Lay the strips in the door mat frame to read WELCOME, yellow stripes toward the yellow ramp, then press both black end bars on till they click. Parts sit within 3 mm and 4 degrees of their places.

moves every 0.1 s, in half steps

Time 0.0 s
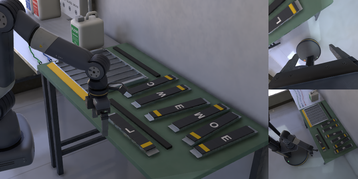C530 R470706538500600500536500407110e396609556

hold
R500494500
R500480500e500482500
R498464499e500464500
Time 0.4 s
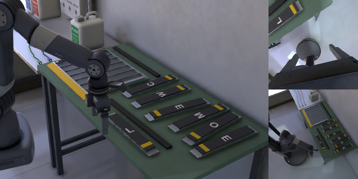C530 R470704538500600500536501407110e396608556

R498454499e500456500
R498454499e498456499
R500460500e503458499
R500476500e504468500
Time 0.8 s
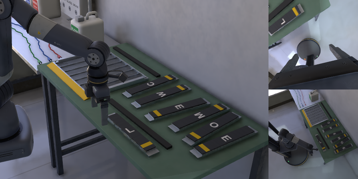C530 R470693537500600500536500407110e396599556

hold
hold
hold
hold
hold
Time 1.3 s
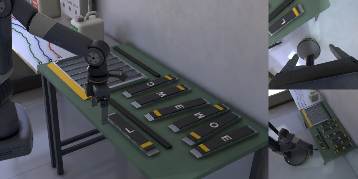C530 R470693538500600500536500407110e396597556

B502500501
B509500504
B520499508
B532499512
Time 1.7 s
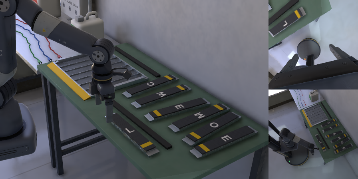C530 R475693541500600501538500407110e400597557

B542498515
B551498519
B558499522
B561499523
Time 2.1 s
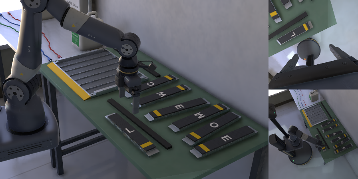C530 R498693556500600501543501410110e420597567

B564498524
B567498526
B565499525
B562499524
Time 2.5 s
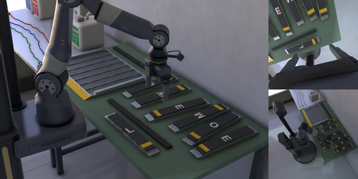C530 R525693577500600500550501413110e446597582

B556498521
B549498519
B541499516
B529499511
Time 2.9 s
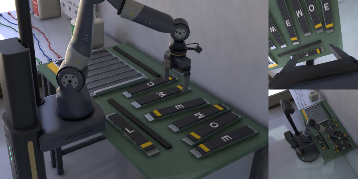C530 R541693592500600500554501416110e465597594

B519499507
B508500503
hold
hold
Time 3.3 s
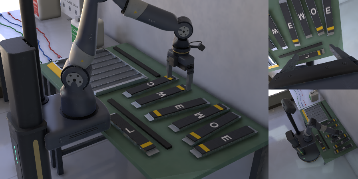C530 R544693595500600500555500417110e469597598

hold
hold
E504507
E515524
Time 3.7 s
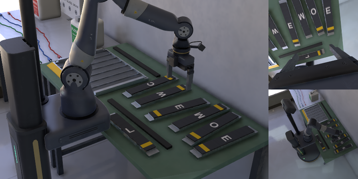C530 R544693596500600500555500417110e469597598

E525539
E525541
hold
hold
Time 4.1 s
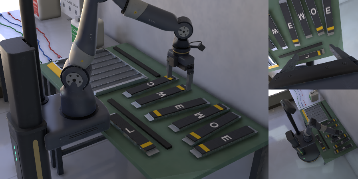C530 R544693596500600500555500417110e469597598

hold
hold
hold
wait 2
R520502492500500500460
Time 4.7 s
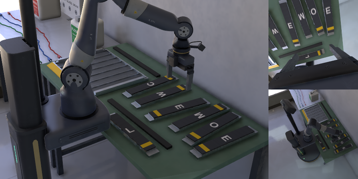C530 R545693595500600500555500417108e469597597

R544506482500500500460
R568522473500502500460
R581538469500502500464
R590556466
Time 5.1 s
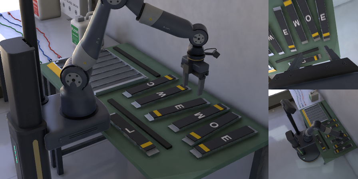C530 R560699589499600501554501416072e482602595

R587570466
R581582469499502499500
R574590470
R568598473
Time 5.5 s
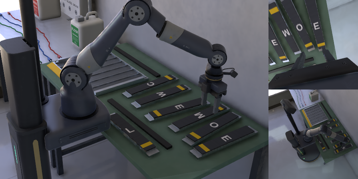C530 R578718583499600500554501416058e502616591

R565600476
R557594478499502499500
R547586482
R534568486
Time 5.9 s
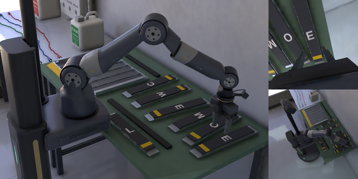C530 R589738578499600500553500415058e517633588

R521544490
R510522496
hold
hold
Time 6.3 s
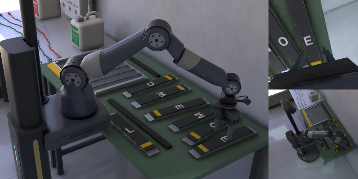C530 R592742577499600500553500415058e521638587

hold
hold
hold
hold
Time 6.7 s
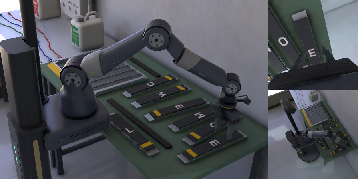C530 R591742577500600500553500415058e521638587

R497496500
hold
hold
hold
R476498490
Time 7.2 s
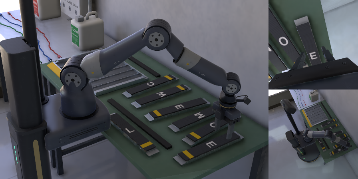C530 R591742577500600500553500415058e520638587

R452498480
R431498469
R421500465
R430498471
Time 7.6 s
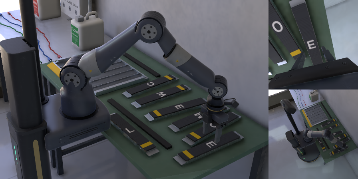C530 R576742571500600500553500415058e514629584

R448498478500498500500
R473498490
hold
hold
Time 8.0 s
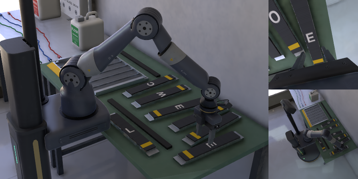C530 R571742569500600500554500416058e511625583

hold
hold
R511510509
R524522516
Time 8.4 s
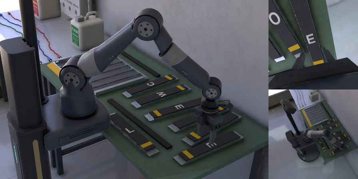C530 R572742569500600500554500416058e512626583

R531534520
R531542520
R521540513501500499500
R507532504
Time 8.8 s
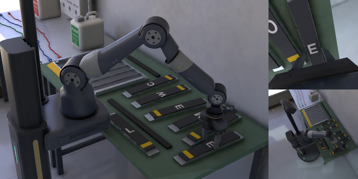C530 R579752573500600500554500416058e518634584

R500518500
R499506501500500500494
R500500500
R497500500500500500460
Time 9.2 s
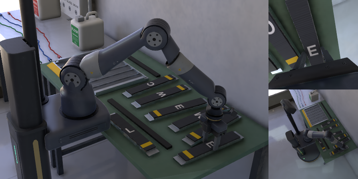C530 R579754573500600500554500416049e519636584

R497500500500500500460
R497498500500500500490
R497498500500500500490
R500498500500500500490
R500498500
hold
R497498500
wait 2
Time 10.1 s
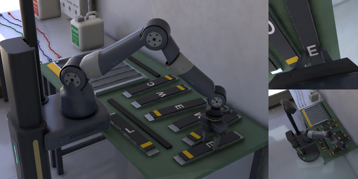C530 R579754573500600500554500416049e519636584

hold
R497474500
R496448504
R486428520
R471424542
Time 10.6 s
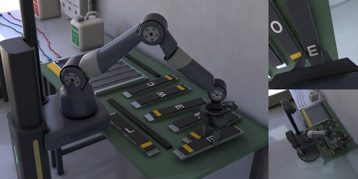C530 R578745575500600500553500416049e515630586

R452446574
R438480597
R429496608
R428498606
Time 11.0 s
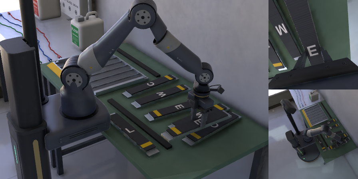C530 R566738594500600500553500415049e506619596

R429498605
R429498605500498500500
R426498608
R428498609
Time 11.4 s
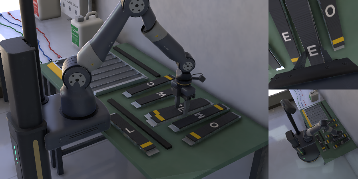C530 R550738617500600499554499416049e498613608

R429498608
R429498605
R431498606503498500500
R431498606
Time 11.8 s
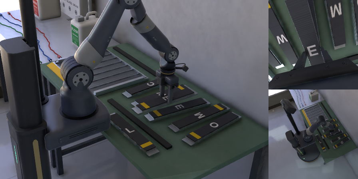C530 R537738638500600499554499416049e491610620

R429498608
R431498606
R429498608
R429498608
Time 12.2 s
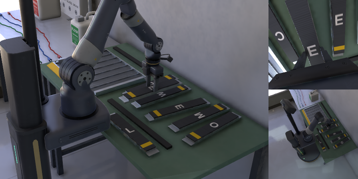C530 R522738661500600499555499416049e483610632

R431498606
R431498606501498501500
R432498608
R432496608
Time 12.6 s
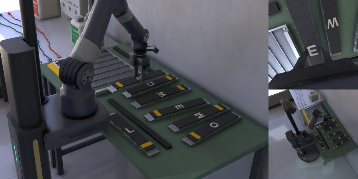C530 R505738687500600499555500417049e475612644

R436498598
R444498585
R455498569
R468496550
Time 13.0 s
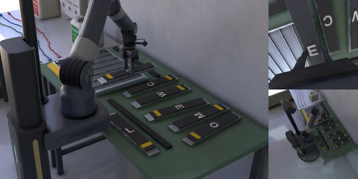C530 R493738705500600499555500417049e468617654

R485496525
R496498507
hold
hold
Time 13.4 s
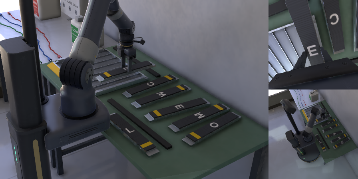C530 R490738710500600500555500417049e467618656

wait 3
R501498496
hold
R501496496
hold
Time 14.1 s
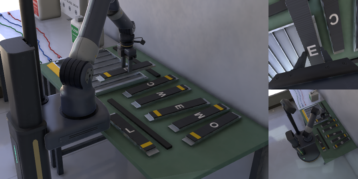C530 R490738710500600500555500417049e468618656

hold
R485504490
R468512481501500499500
R451518475
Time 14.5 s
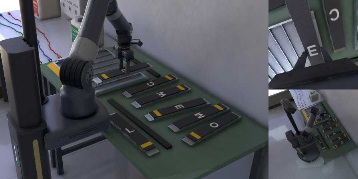C530 R486740707500600500555500417049e466617655

R442522469501500499500
R452528474
R469534483
R485532490
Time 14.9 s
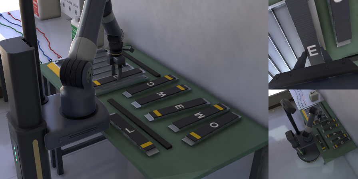C530 R477747703501600501555500417049e462617657

R494524494
R499512496
R497504497
R497502497499500501500
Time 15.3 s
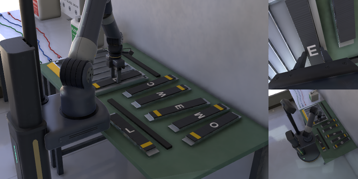C530 R476750703501600501556500417049e462619659

R500504497499500504500
R500502497499500504500
R499500496499500501510
R500500497500500500505
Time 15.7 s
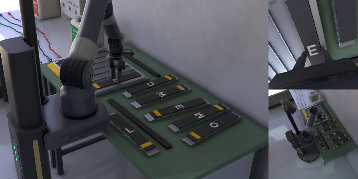C530 R476751702499600499556500417054e463620660

R500500497500500500500
R501500499
hold
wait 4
R500476497
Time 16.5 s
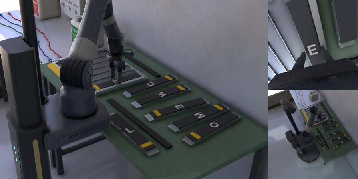C530 R476751703499600499556500417054e463620660

R504452493
R526448472
R552456450500498500505
R575474430
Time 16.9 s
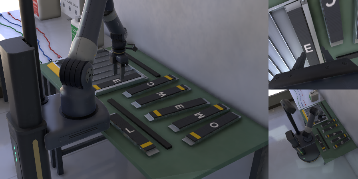C530 R482741697499600500556500417058e465614652

R587490418500498500500
R589500414499496499500
R588500415
R592500414499498499500
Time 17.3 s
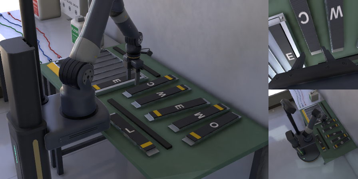C530 R499740682499600500558500418059e474611642

R593500412500498500500
R590500412500496500500
R590500412
R592500414499496499500
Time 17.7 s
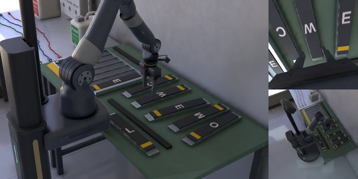C530 R521740661498600500559501420059e485611632

R590500415
R592500414500498497500
R593500412500498497500
R590500412499496499500
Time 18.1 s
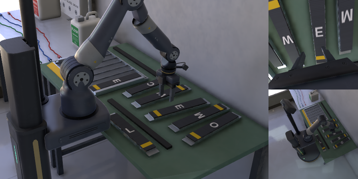C530 R540740642499600500561501421059e495613621

R592500414
R590500415499498499500
R592498414499498499500
R588498415499496499500
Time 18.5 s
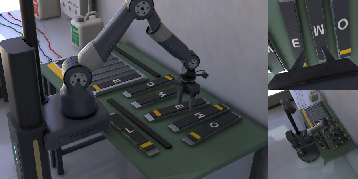C530 R560740624499600500563501422059e505619611

R588500415
R582500421
R572500430500498497500
R556498446
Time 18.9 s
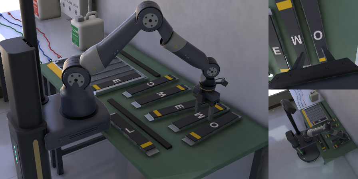C530 R578740607500600500564500423059e514627602

R539498462500498500500
R520498480
hold
hold
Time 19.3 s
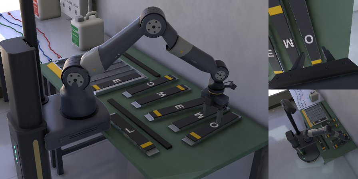C530 R584740601499600500565501424059e516630600

hold
hold
hold
R497500503
hold
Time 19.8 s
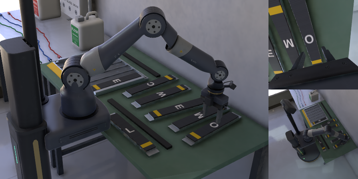C530 R583740602500600500565500424059e516630600

R497498503
hold
hold
R506512509
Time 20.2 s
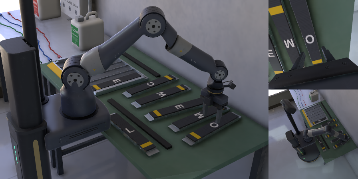C530 R583740602500600500565500424059e516630600

R515526519500502500500
R519540526
R518546524
R512544516
